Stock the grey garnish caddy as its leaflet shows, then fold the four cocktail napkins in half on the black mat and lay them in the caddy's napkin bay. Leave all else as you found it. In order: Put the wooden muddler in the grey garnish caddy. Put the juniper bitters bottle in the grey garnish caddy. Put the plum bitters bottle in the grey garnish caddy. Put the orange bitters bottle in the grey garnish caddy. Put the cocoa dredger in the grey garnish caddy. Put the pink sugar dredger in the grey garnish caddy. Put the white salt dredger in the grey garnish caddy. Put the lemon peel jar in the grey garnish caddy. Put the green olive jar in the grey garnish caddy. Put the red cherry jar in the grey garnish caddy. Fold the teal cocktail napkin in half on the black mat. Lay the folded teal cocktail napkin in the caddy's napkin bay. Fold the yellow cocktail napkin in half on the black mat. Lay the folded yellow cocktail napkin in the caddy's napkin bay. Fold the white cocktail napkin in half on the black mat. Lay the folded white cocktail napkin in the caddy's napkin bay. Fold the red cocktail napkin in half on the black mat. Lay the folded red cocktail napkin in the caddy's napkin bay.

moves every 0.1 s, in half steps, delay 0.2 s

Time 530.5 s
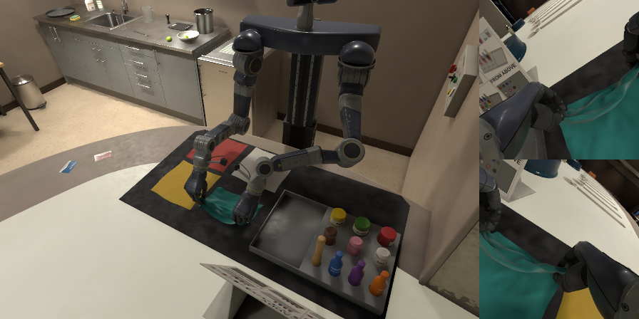C543 R456737443510599494452499412000t514540623i517553623m507545563r490543556l478542551e492709539 L495737420489599506550501586000t515451620i523450622m506455563r490457556l478458551e592679448

R494466489 L494466489
R494472489500500502500 L496472491t503511507i495491505m500501512r500503510l501503509
R497486495
L502496500i498494504r500501508
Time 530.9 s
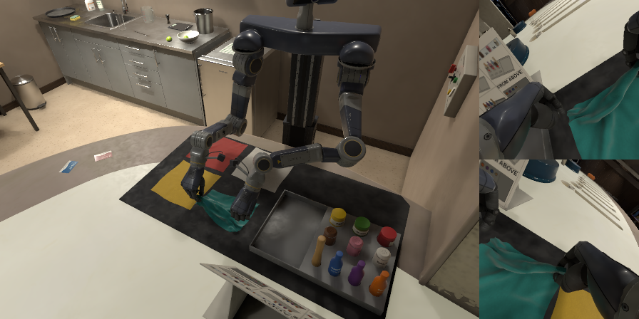C543 R454730441510599493452499412000t514540623i517553623m507545563r490543556l478542551e488708536 L493730418489599505550501586000t509447618i519454621m506455563r490458556l478458551e592675446

Li499498502
R502498502 Lt507504502i499497501m500500501
Lt507502501i500498500m500500498r500500498l500500498
L502500502t507504501i500496501
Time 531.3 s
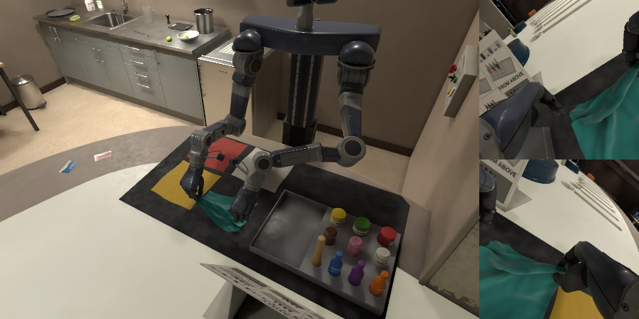C543 R454729440510599493452499412000t514540623i517553623m507545563r490543556l478542551e487708535 L493729417489599505550501586000t508451622i518452624m506456574r490460566l479461560e591675445

L501502504t505514503i499488503m500500499r500500499l500500499
L499506504t504524503i499478503m500501501r500500501l500500501
L499510506t503525503i499476503m500500502r500500502
L499512508502500500500t503520500i499484500
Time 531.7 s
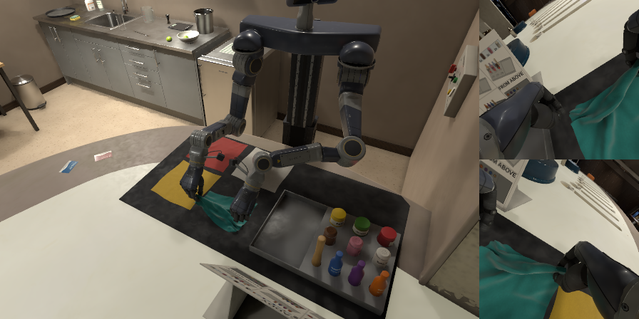C543 R454729440510599493452499412000t514540623i517553623m507545563r490543556l478542551e487708535 L493730418489599505550501586000t511461623i517441626m506456573r490460565l478461559e591675446

L499514508m500500501
L499514508
L499514508500500498500t501502501
L497514506t501500501i499500500
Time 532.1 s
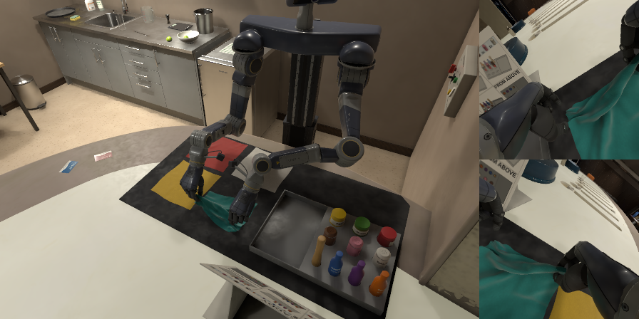C543 R454729440510599493452499412000t514540623i517553623m507545563r490543556l478542551e487708535 L492733419489599506550500586024t513480623i516426626m506456574r490460566l478461559e590676447

L497516506502500498500
L499516508t501499500i499501499
L499514508
L499516504
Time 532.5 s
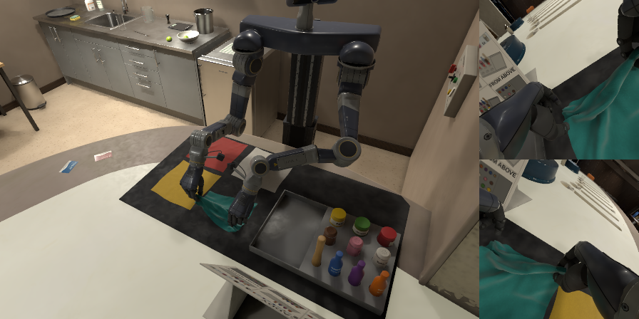C543 R454729440510599493452499412000t514540623i517553623m507545563r490543556l478542551e487708535 L491737420490599507550498586024t514481624i515426626m506456574r490460566l478461559e588677448

L502516502
L501516504
L501516504
L501516504
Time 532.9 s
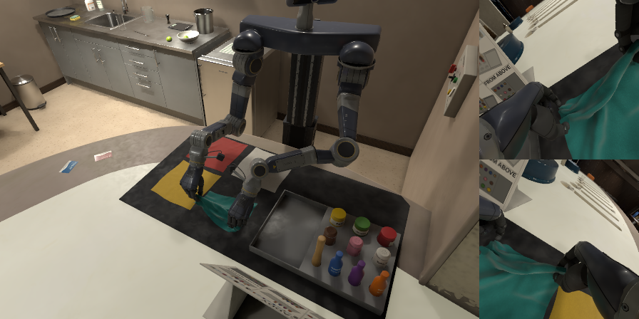C543 R454729440510599493452499412000t514540623i517553623m507545563r490543556l478542551e487708535 L491740421490599507550499586024t515480624i515427625m506456574r490460566l478461559e588679449

L499514504
L500512502e494496499
L502510500
L502508500
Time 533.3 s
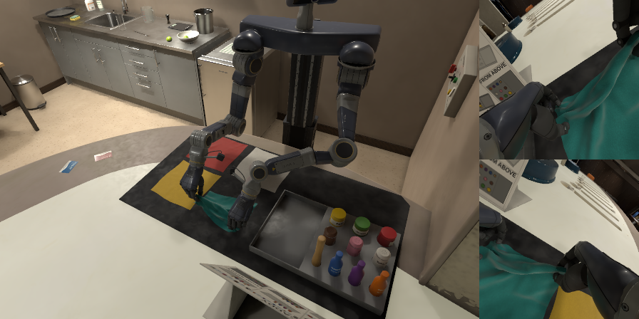C543 R454729440510599493452499412000t514540623i517553623m507545563r490543556l478542551e487708535 L490744421490599507550498586024t515480624i515427625m506456574r490460566l478461559e587679449

L501506504
hold
hold
hold
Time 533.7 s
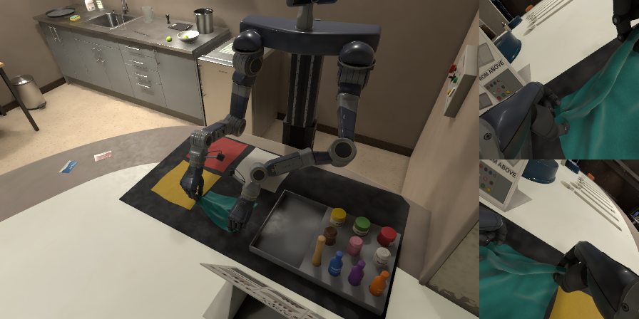C543 R454729440510599493452499412000t514540623i517553623m507545563r490543556l478542551e487708535 L490746421490599507550499586024t515480624i515427625m506456574r490460566l478461559e586679450

hold
L502500500
L502502500
hold
L504502503
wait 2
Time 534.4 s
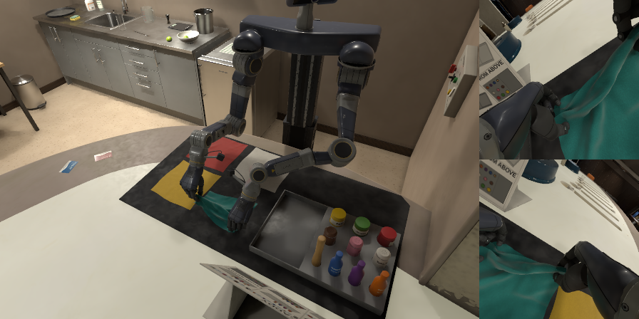C543 R454729440510599493452499412000t514540623i517553623m507545563r490543556l478542551e487708535 L490746421490599507550499586024t515480624i515427625m506456574r490460566l478461559e586680450

L502502502
hold
L502502502i500500501
Lt500497500i500502500
Lt501493499i501506499m500500497r500500498l501500498
Lt500501500i500499500m499500500r500499500l501500500
Lt500503500m500500501r500500501
